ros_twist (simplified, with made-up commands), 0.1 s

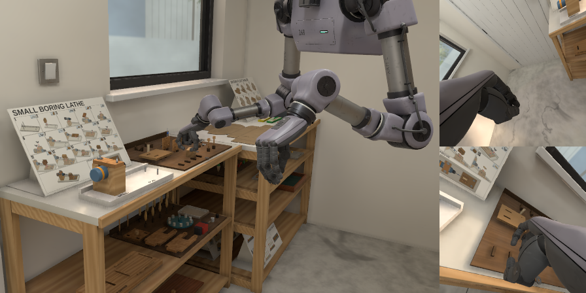R 338 -446 66, 0 0 -100, 51 -86 0, 13, tips 16 27 109, 23 66 110, 5 44 74, -11 40 66, -27 38 59. L 345 322 213, -3 16 -99, -100 5 4, 0, tips 15 -41 124, 21 -51 125, 5 -50 125, -11 -51 122, -29 -52 109. Base. Camera 743 1069 493, -33 -91 -25, -94 33 4

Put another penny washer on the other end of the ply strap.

right_twist: {linear: {x: -0.189, y: -0.127, z: -0.046}, angular: {x: 0.01, y: -0.02, z: -0.84}}
right_gripper: {position: 0.013}
right_thumb: {thumb_x: 0.000, thumb_y: 0.000, thumb_z: 0.000}
right_index: {index_x: 0.000, index_y: 0.000, index_z: 0.000}
right_middle: {middle_x: 0.000, middle_y: 0.000, middle_z: 0.000}
right_ring: {ring_x: 0.000, ring_y: 0.000, ring_z: 0.000}
right_little: {little_x: 0.000, little_y: 0.000, little_z: 0.000}
left_twist: {linear: {x: 0.000, y: 0.000, z: 0.000}, angular: {x: 0.00, y: 0.00, z: 0.00}}
left_gripper: {position: 0.000}
left_thumb: {thumb_x: 0.000, thumb_y: 0.000, thumb_z: 0.000}
left_index: {index_x: 0.000, index_y: 0.000, index_z: 0.000}
left_middle: {middle_x: 0.000, middle_y: 0.000, middle_z: 0.000}
left_ring: {ring_x: 0.000, ring_y: 0.000, ring_z: 0.000}
left_little: {little_x: 0.000, little_y: 0.000, little_z: 0.000}
cmd_vel: {linear: {x: 0.000, y: 0.000}, angular: {z: 0.00}}
